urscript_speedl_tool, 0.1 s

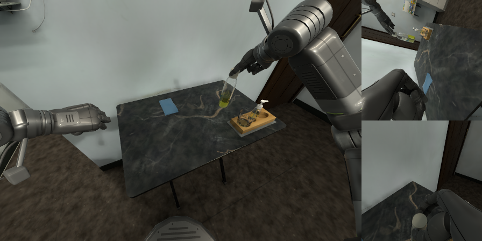R 210 199 451, -41 82 40, 69 0 72, 25, tips 15 24 124, 24 63 126, 6 65 125, -10 42 56, -22 42 51. L -264 317 270, -6 82 57, -95 13 -30, 0, tips 21 -44 80, 17 -48 125, 6 -44 74, -10 -40 66, -22 -39 60. Base. Head -3 37. Camera 510, 1 72 69, 100 -1 0

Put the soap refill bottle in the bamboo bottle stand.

speedl(in_tool([-0.052, 0.223, -0.039, -0.16, -0.02, 0.26]), a=5) # right
rq_move(228) # right
set_thumb([0.000, 0.000, 0.000]) # right
set_index([0.000, 0.000, 0.000]) # right
set_middle([0.000, 0.000, 0.000]) # right
set_ring([0.000, 0.000, 0.000]) # right
set_little([0.000, 0.000, 0.000]) # right
speedl(in_tool([0.000, 0.000, 0.000, 0.00, 0.00, 0.00]), a=5) # left
rq_move(255) # left
set_thumb([0.000, 0.000, 0.000]) # left
set_index([0.000, 0.000, 0.000]) # left
set_middle([0.000, 0.000, 0.000]) # left
set_ring([0.000, 0.000, 0.000]) # left
set_little([0.000, 0.000, 0.000]) # left
set_base([0.000, 0.000, 0.00])
set_head([0.00, 0.00])
